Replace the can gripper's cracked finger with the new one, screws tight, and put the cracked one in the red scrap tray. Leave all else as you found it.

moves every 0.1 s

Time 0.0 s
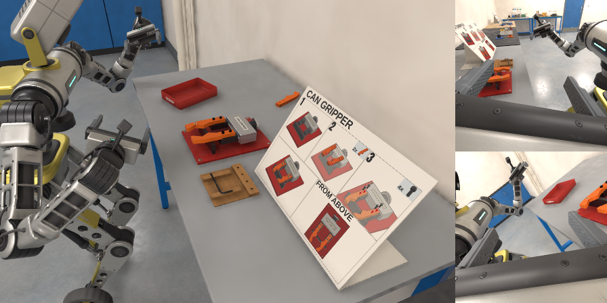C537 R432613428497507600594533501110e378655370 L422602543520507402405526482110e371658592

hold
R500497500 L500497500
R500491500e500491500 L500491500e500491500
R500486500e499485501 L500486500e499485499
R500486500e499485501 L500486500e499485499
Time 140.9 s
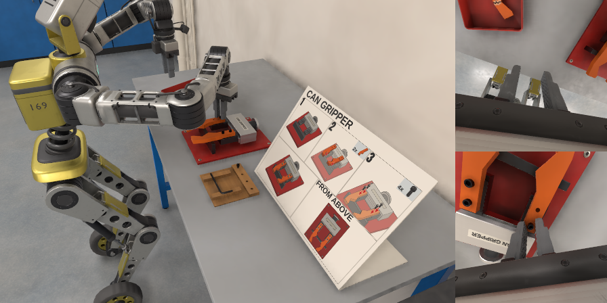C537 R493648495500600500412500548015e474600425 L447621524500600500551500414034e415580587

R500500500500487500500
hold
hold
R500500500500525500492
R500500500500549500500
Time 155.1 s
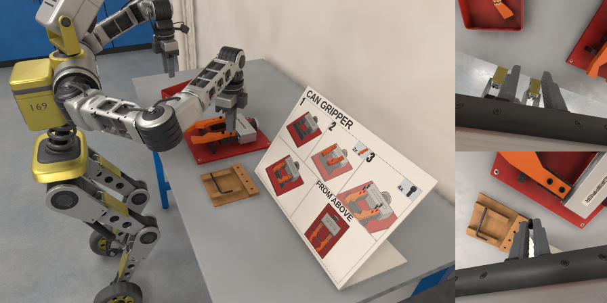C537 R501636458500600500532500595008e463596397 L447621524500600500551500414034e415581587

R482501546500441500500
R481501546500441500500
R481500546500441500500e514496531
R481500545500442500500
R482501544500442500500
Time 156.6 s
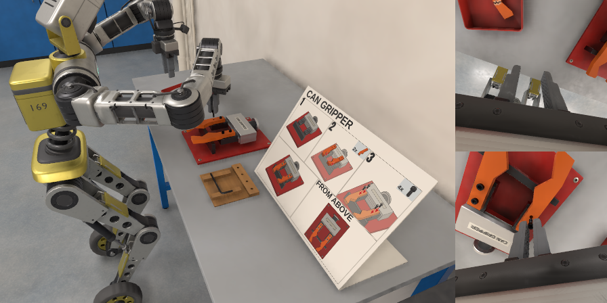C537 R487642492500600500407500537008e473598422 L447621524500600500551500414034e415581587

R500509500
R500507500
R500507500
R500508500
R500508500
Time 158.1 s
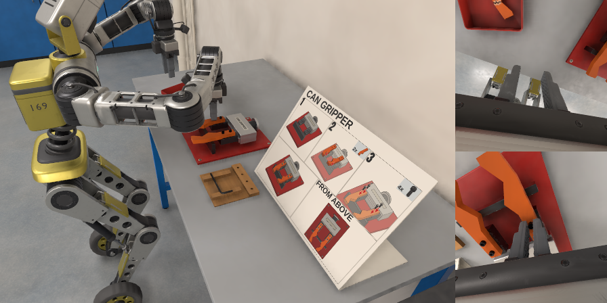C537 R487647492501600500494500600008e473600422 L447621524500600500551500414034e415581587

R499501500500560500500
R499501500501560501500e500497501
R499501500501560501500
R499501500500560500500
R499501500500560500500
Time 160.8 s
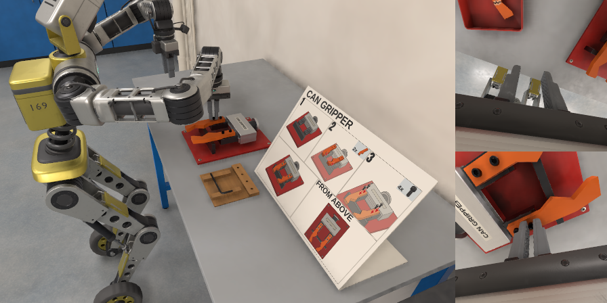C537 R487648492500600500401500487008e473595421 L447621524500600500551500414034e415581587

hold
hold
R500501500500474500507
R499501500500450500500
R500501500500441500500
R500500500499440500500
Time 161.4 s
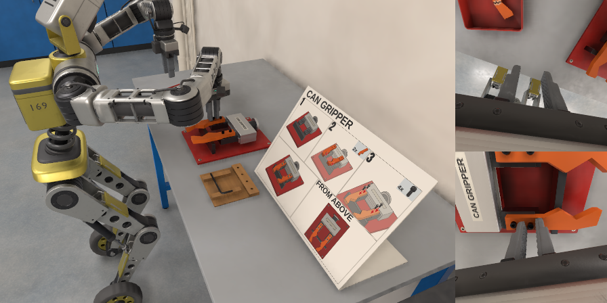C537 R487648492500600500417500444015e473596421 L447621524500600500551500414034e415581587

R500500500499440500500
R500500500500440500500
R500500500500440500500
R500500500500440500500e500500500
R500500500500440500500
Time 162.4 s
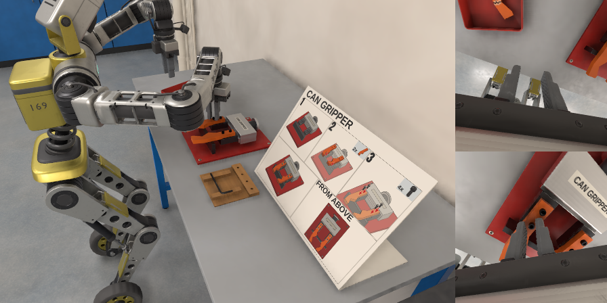C537 R487648492500600500598500479015e473599422 L447621524500600500551500414034e415581587

R500500500500440500500
R500500500500440500500
R500500500500440500500
R500500500500440500500
R500500500499440500500
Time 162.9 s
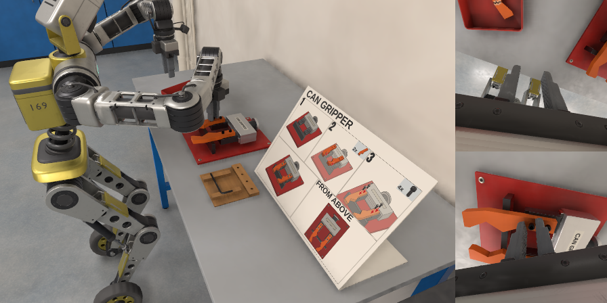C537 R487648492500600500571500570015e473600422 L447621524500600500551500414034e415581587

R500500500499440500500e500499500
R500500500500440500500
R500500500500440500500
R500500500500440500500
R500500501500440500500
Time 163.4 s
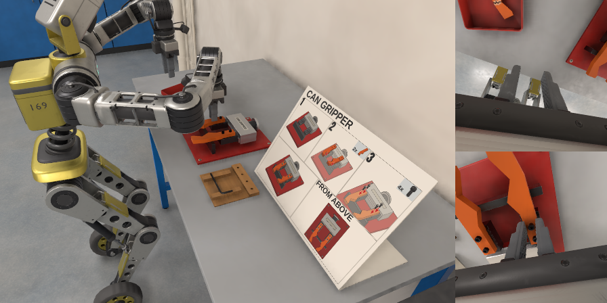C537 R487648492500600500469500595015e473601422 L447621524500600500551500414034e415580587

R501500500500440500500
R500500500500444500500
R500500500500464500500
hold
hold
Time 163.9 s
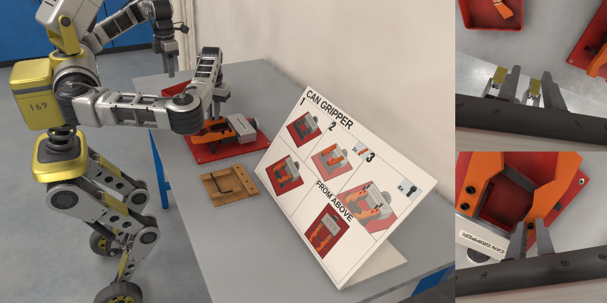C537 R487648492500600500407500537015e473602422 L447621524500600500551500414034e415581587

hold
R500500500500525500492e500496501
R500500500500549500500
R499500500500559500500
R499500500500560500500
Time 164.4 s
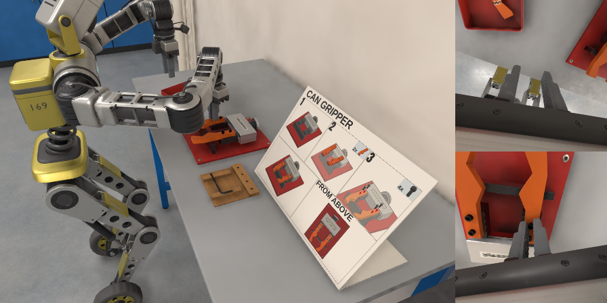C537 R487648492500600500442500581009e473601422 L447621524500600500551500414034e415581587

R499500500500560500497
R500500500500560500500e500496501
R500500500500560500500
R500500500501560500500
R500500500501560500500
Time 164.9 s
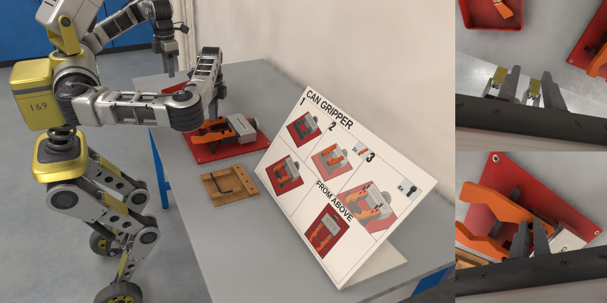C537 R487648492500600500547500588009e473600422 L447621524500600500551500414034e415581587

R499500500500560500500
R499500500500560500500
R500500500500560500500e500497500
R500500500501560500500
R500500500500560500500
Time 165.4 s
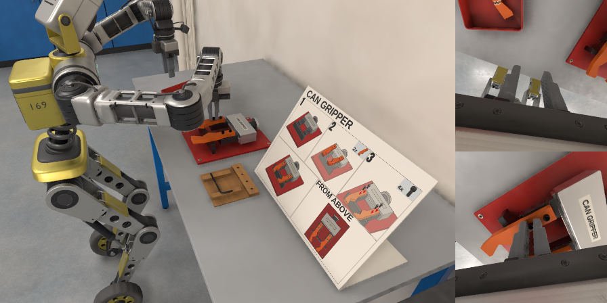C537 R487648492500600500600500498009e473599422 L447621524500600500551500414034e415580587

R500500500500560500500e500497501
R499500500500560500500
R499500500501561500500
R499500500500560500500
R499500500500560500500e499496499
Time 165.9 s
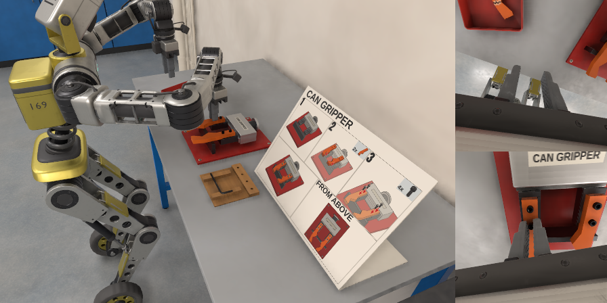C537 R487648492500600500542500409009e473598421 L447621524500600500551500414034e415580587

R500500500500560500500
R500500500500560500500
R499500500500560500500
R499500500500560500500
R499500500500560500500
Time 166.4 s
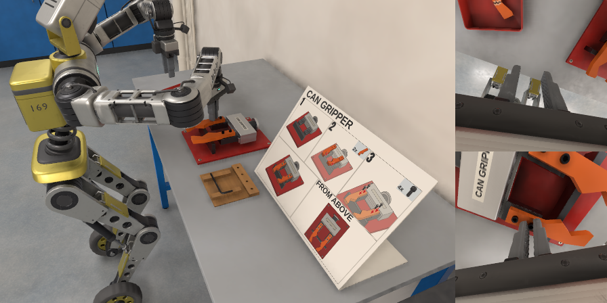C537 R487648492500600500438500421009e473597421 L447621524500600500551500414034e415581587

R499500500500560500500e500495501
R500500500501556500500
R499500500501536501500
R500500500500514501500
hold
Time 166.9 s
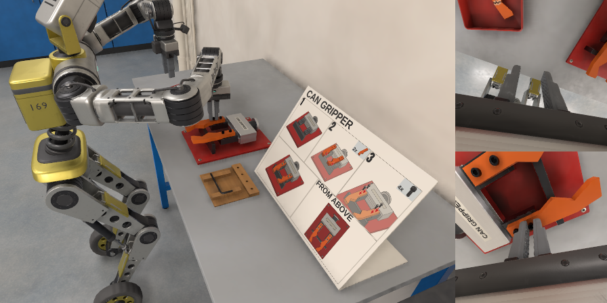C537 R487648492500600500401500486009e473595421 L447621524500600500551500414034e415581587

hold
R499500500500475500506
R499500500500450500500
R499500500500440500500
R501500500500440500500
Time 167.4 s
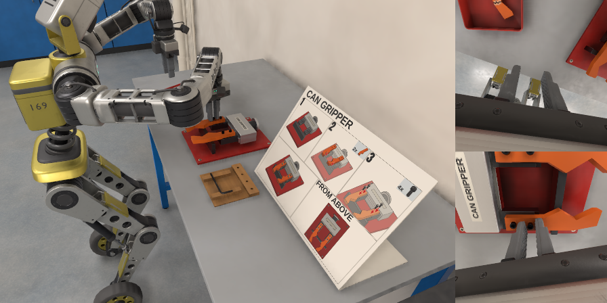C537 R487648492500600500424500435015e473597421 L447621524500600500551500414034e415581587

R501500500500440500500
R500500500500440500500e500498501
R500500500500440500500
R500500500500440500500
R500500500500440500500
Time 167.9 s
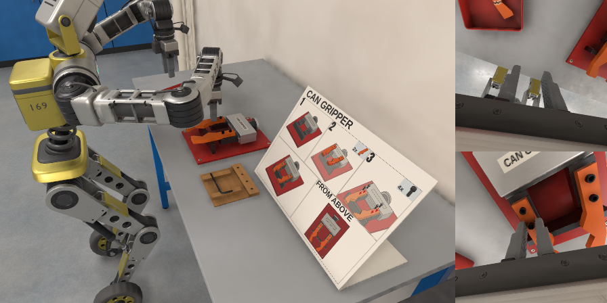C537 R487648492500600500524500403015e473597422 L447621524500600500551500414034e415581587

R500500500500440500500
R500500500500440500500
R500500500500440500500
R500500500500440500500
R500500500500440500500
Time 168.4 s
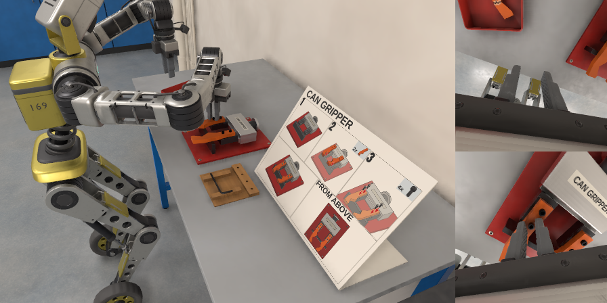C537 R487648492500600500598500478015e473599422 L447621524500600500551500414034e415581587

R500500500500440500500e500500500
R500500500500439500500
R500500500500439500500
R500500500500440500500
R500500500500440500500
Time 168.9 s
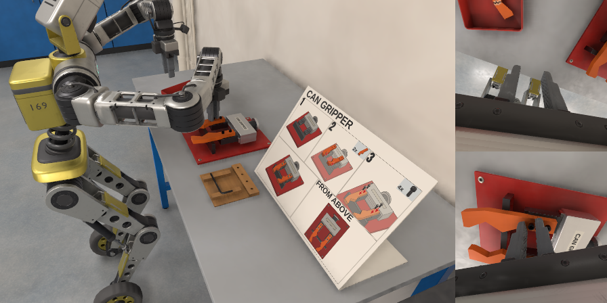C537 R487648492500600500571500571015e473600422 L447621524500600500551500414034e415581587

R500500500500440500500
R500500500500440500500e500497501
R500500500500440500500
R500500500500440500500
R500500500499440500500
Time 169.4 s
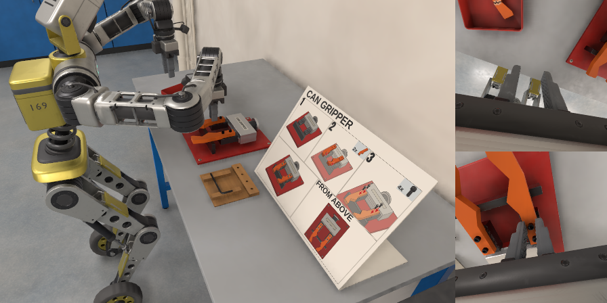C537 R487648492500600500469500595015e473600422 L447621524500600500551500414034e415581587

R500500500499440500500
R500500500500444500500
R500500500500465500500
R500500500500487500500
hold
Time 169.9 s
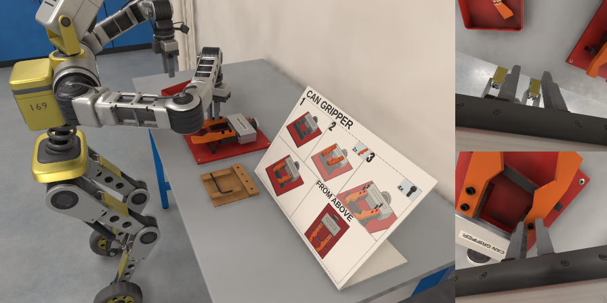C537 R487648492500600500407500537015e473601422 L447621524500600500551500414034e415581587

hold
R500500500500525500493
R500500500500549500500
R499500500500559500500
R500500500500560500500e500497500
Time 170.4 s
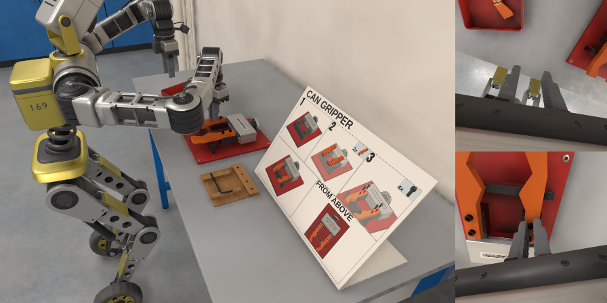C537 R487648492500600500442500581009e474601422 L447621524500600500551500414034e415581587

R500500500500560500497
R500500500500560500504
R500500500501560500500
R499500500501560500500e499495498
R499500500500560500500
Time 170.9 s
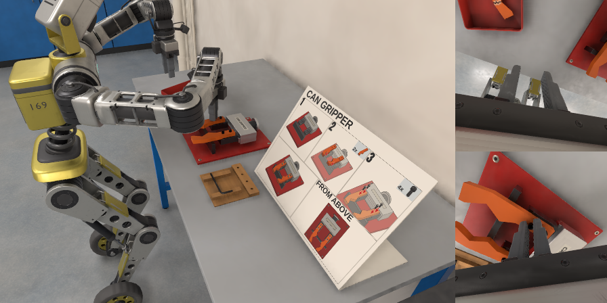C537 R487648492500600500547500588009e473600422 L447621524500600500551500414034e415581587

R500500500500560500500
R500500500500560500500
R500500500500560500500
R499500500500560500500
R499500500500560500500
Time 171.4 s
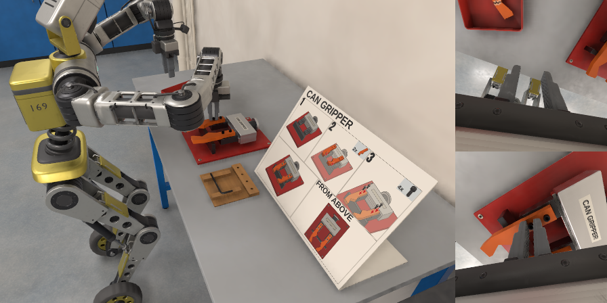C537 R487648492500600500600500498009e473599422 L447621524500600500551500414034e415581587

R499500500500560500500
R500500500500560500500
R500500500500560500500e500495501
R499500500500561500500
R499500500500561500500
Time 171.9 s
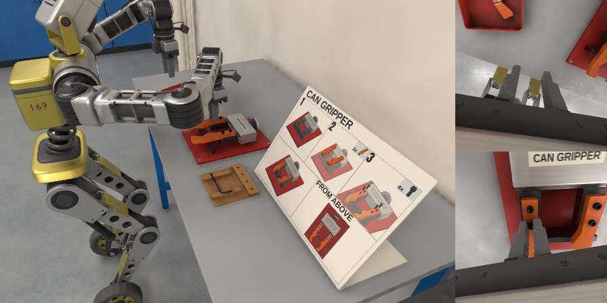C537 R487648492500600500542500409009e473597422 L447621524500600500551500414034e415580587

R499500500500560500500
R499500500500560500500
R499500500500560500500
R500500500500560500500e500496501
R500500500501560500500
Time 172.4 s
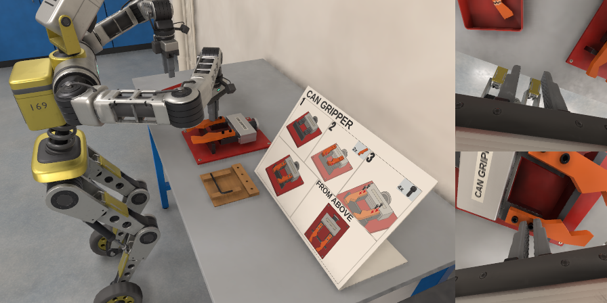C537 R487648492500600500447500415009e473597422 L447621524500600500551500414034e415580587

R500500500501560500500
R499500500500556500500
R499500500500536500500
hold
hold
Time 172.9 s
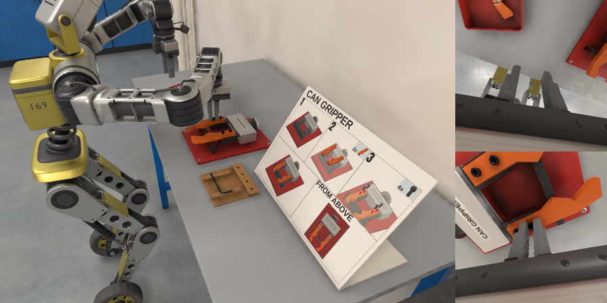C537 R487648492501600500401501486009e473596421 L447621524500600500551500414034e415580587

hold
R499500500500475501515
R499500500500451501506e500499501
R500500500500440500500
R501500500500439499500
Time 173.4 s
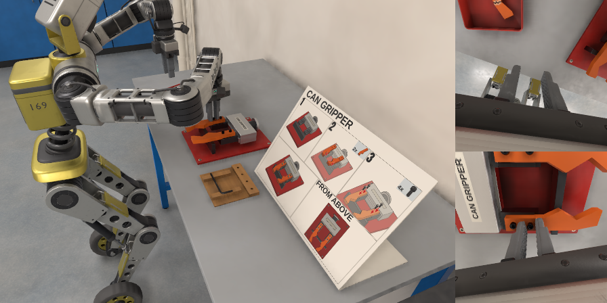C537 R487648492500600500424500435015e473596421 L447621524500600500551500414034e415580587

R501500500500440500500
R500500500500440500500
R500500500500440500500
R500500500500440500500
R500500500500440500500
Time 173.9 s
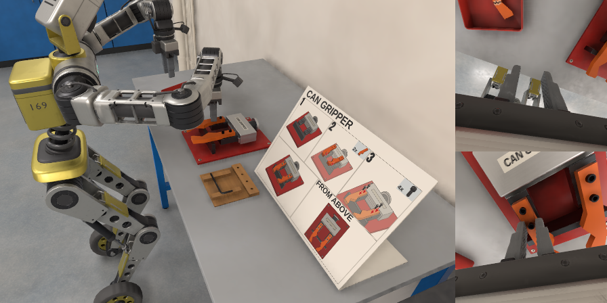C537 R487648492500600500513500401015e473598421 L447621524500600500551500414034e415580587

R500500500500440499500
R500500500500440499500e500499501
R500500500500440500500
R500500500500440500500
R500500500500440500500
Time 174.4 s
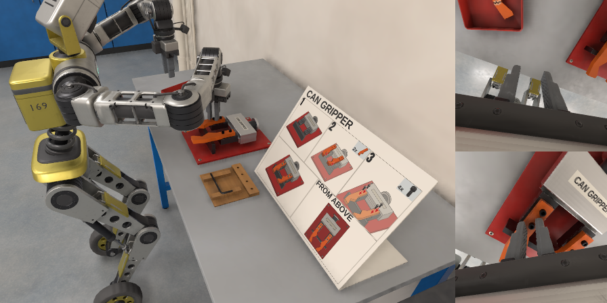C537 R487648492500600500595500468015e473599421 L447621524500600500551500414034e415581587

R500500500499440500500
R500500500499440500500
R500500500500440500500
R500500500500440500500e500500500
R500500500500440500500
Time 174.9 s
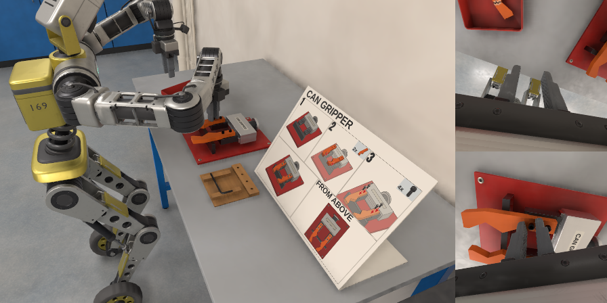C537 R487648492500600500563500578015e473600422 L447621524500600500551500414034e415581587

R500500500500440500500
R500501500500440500500
R500500500500440500500
R500500500499440500500e500499500
R500500500499439500500
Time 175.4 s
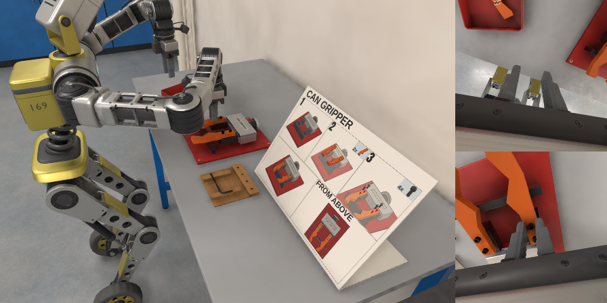C537 R487648492500600500459500591015e473601422 L447621524500600500551500414034e415581587

R500500500500439500500
R500500500500444500500
R500500500500465500500
R500500500500487500500
hold
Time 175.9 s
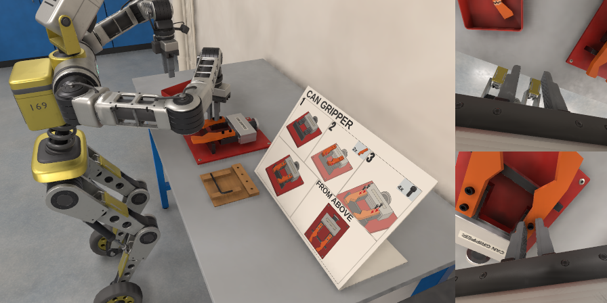C537 R487648492500600500407500537015e473601422 L447621524500600500551500414034e415581587

R500500500
R500500500500504500492
R500500500500525500500
R500500500500547500500
R500500500500558500500e500496501
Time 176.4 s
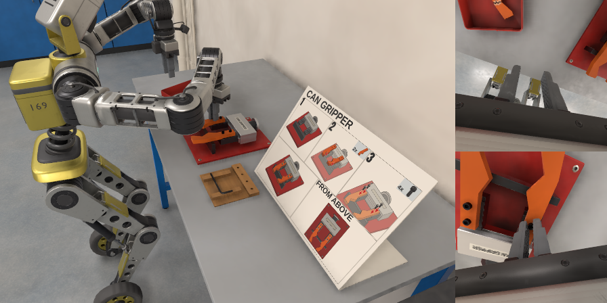C537 R487648492500600500426500567009e473601422 L447621524500600500551500414034e415581587

R500500500500560500500
R500500500500560500500
R500500500500560500500
R500500500500560500500
R500500500501560500500
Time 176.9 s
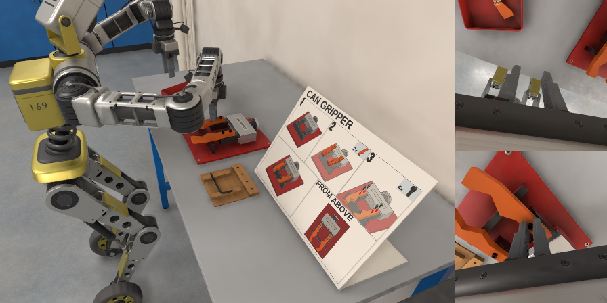C537 R487648492500600500516500599009e473600422 L447621524500600500551500414034e415581587

R500500500501560500500e500497500
R500500500500560500500
R500500500500560500500
R500500500500560500500
R500500500500560500500e500497501
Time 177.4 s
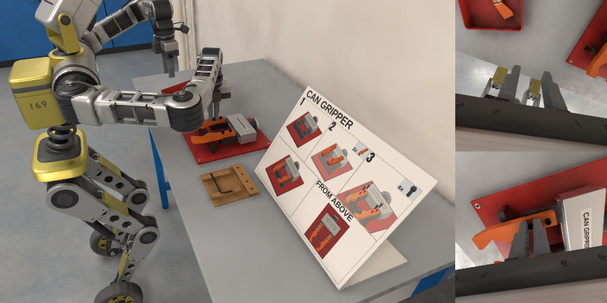C537 R487648492500600500598500520009e473600422 L447621524500600500551500414034e416580587

R500500500500560500500
R499500500500560500500
R499500500500560500500
R499500500500560500500e499494499
R499500500500560500500
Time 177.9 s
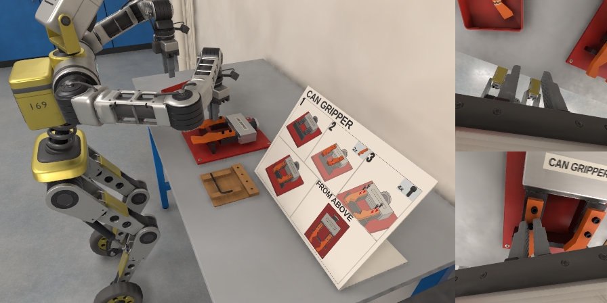C537 R487648492500600500562500421009e473598422 L447621524500600500551500414034e415580587

R499500500500560500500
R499500500500560500500
R499500500500560500500
R499500500500560500500
R499500500500560500500
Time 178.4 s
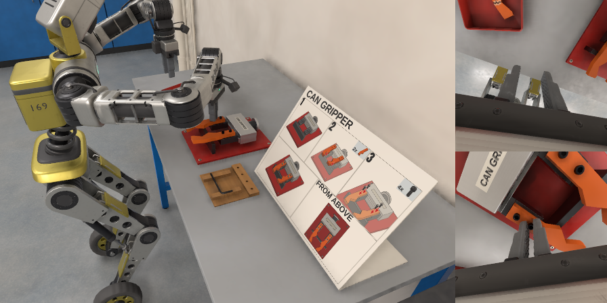C537 R487648492500600500457500410009e473597422 L447621524500600500551500414034e415581587

R499500500501560500500
R499500500501560500500
R499500500500556501500e500496501
R499500500500536501500
hold
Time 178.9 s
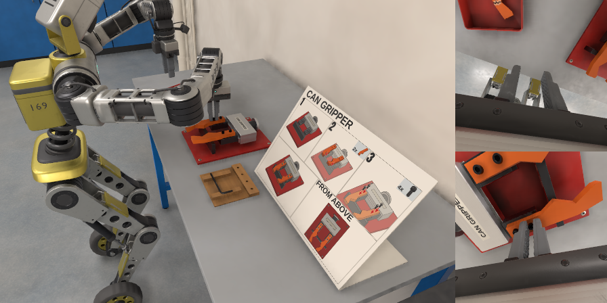C537 R487649492500600500402500481009e473596421 L447621524500600500551500414034e415580587

R499500500500502500500
hold
hold
R499500500500475500506
R499500500500450500500
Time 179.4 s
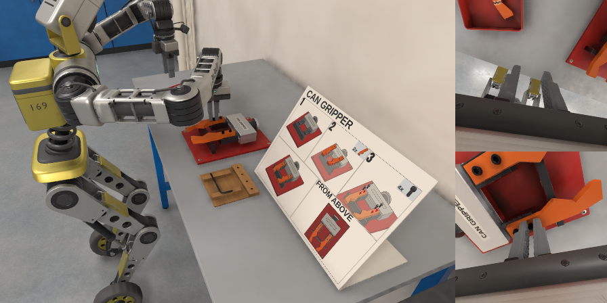C537 R487649492500600500403500474013e473596421 L447621524500600500551500414034e415581587

R500500500500440500500
R501500500500440500500
R501500500500440500500
R500500500499440500500e500499500
R500500500499440500500
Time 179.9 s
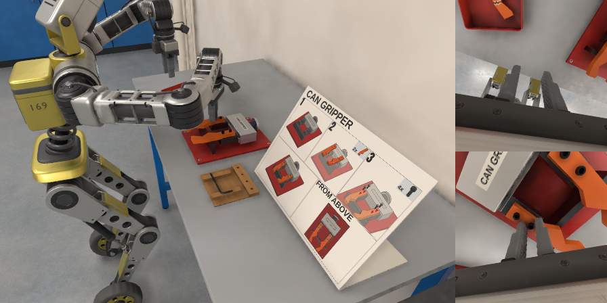C537 R487649492500600500480500402015e473597421 L447621524500600500551500414034e415580587

R500500501500439500500
R500500500500439500500
R500500500500440500500
R500500500500440500500
R500500500500440500500
